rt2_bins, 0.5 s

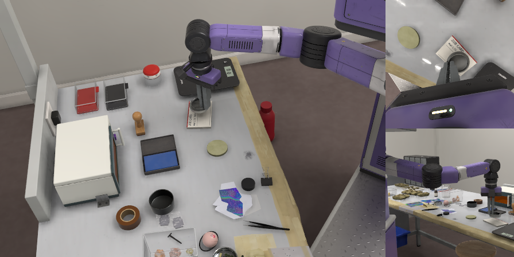R 304 -652 64, 0 0 -100, 0 -100 0, 5. Camera 1188 47 1080, -54 -46 -71, -58 81 -10

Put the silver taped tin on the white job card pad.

0 130 127 107 128 128 128 255
